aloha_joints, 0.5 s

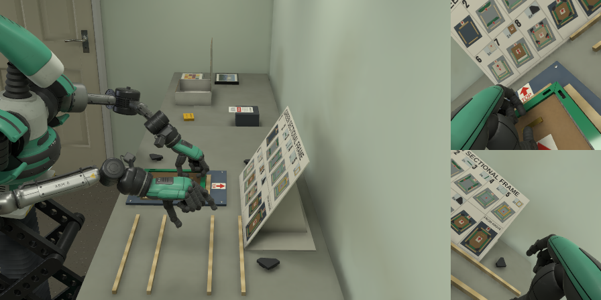R joints 88 86 -77 118 50 -39 47, 574 -333 163, 47 4 -88, 88 7 47, 54, tips 15 0 125, 15 94 126, 6 44 75, -10 41 66, -22 39 59. L joints 78 43 -75 112 40 -81 68, 539 94 33, 4 0 -100, -100 -1 -4, 11, tips 18 -29 106, 18 -65 108, 6 -44 73, -10 -41 65, -22 -39 59. Torso joints 232. Base. Camera 638 -1287 760, 0 91 -41, 100 0 2
[1.362, 0.743, -1.317, 1.959, 0.704, -1.413, 1.195, 0.11, 0.018, -0.029, 0.106, 0.018, -0.065, 0.108, 0.006, -0.044, 0.073, -0.010, -0.041, 0.065, -0.022, -0.039, 0.059, 1.534, 1.505, -1.337, 2.060, 0.870, -0.672, 0.812, 0.56, 0.015, 0.000, 0.125, 0.015, 0.094, 0.126, 0.006, 0.044, 0.075, -0.010, 0.041, 0.066, -0.022, 0.039, 0.059, 0.232, 0.000, 0.000, 0.000]

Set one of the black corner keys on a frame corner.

[1.411, 0.735, -1.265, 1.970, 0.771, -1.477, 1.164, 0.11, 0.018, -0.029, 0.106, 0.018, -0.066, 0.108, 0.006, -0.044, 0.074, -0.010, -0.041, 0.065, -0.021, -0.039, 0.060, 1.534, 1.505, -1.337, 2.060, 0.870, -0.672, 0.812, 0.57, 0.014, -0.001, 0.125, 0.015, 0.094, 0.126, 0.006, 0.044, 0.075, -0.010, 0.041, 0.065, -0.022, 0.039, 0.059, 0.232, 0.000, 0.000, 0.000]
